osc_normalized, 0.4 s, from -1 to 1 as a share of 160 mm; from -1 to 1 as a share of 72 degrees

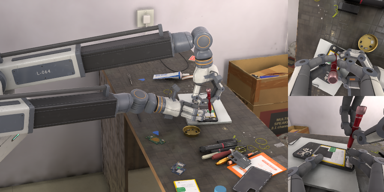R 690 473 29, 83 48 -26, 53 -83 15, 60, tips 0 -39 138, 12 38 139, -12 38 139. L 721 452 79, 15 6 -99, -70 -70 -15, 0, tips 0 9 129, 12 -8 130, -12 -7 130. Camera 944 -1046 875, -26 85 -46, 95 30 1

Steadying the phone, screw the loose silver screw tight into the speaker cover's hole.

[0.000, 0.000, 0.000, 0.000, 0.000, 0.000, 0.04, 0.000, 0.010, -0.007, 0.000, 0.000, 0.000, 0.000, 0.000, 0.000, -0.002, -0.001, -0.001, 0.098, 0.035, -0.613, 1.00, 0.000, 0.000, 0.000, 0.000, 0.000, 0.000, 0.000, 0.000, 0.000]
